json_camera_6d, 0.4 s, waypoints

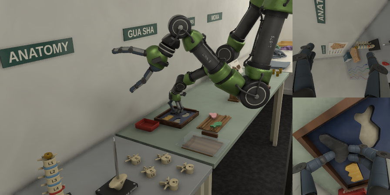R 194 98 1787, 6 94 33, 52 25 -81, 28, tips 0 -23 129, 12 23 131, -12 22 131. L -73 -95 936, -93 34 15, 37 88 31, 126, tips 0 75 145, 12 -74 147, -12 -74 147. Base. Camera 722, -6 -94 -33
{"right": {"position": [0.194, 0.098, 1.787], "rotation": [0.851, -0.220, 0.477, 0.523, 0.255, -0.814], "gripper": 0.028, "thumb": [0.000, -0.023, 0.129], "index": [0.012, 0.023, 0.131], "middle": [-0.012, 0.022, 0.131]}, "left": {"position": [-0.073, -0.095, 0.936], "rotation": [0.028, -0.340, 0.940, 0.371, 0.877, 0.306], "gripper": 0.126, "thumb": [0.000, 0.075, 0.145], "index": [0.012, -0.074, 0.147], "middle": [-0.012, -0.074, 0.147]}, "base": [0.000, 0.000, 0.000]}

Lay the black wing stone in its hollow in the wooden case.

{"right": {"position": [0.194, 0.101, 1.788], "rotation": [0.851, -0.220, 0.477, 0.523, 0.255, -0.814], "gripper": 0.013, "thumb": [0.000, -0.012, 0.123], "index": [0.012, 0.014, 0.127], "middle": [-0.012, 0.014, 0.127]}, "left": {"position": [-0.073, -0.095, 0.936], "rotation": [0.028, -0.340, 0.940, 0.372, 0.877, 0.306], "gripper": 0.126, "thumb": [0.000, 0.075, 0.145], "index": [0.012, -0.074, 0.147], "middle": [-0.012, -0.074, 0.147]}, "base": [0.000, 0.000, 0.000]}
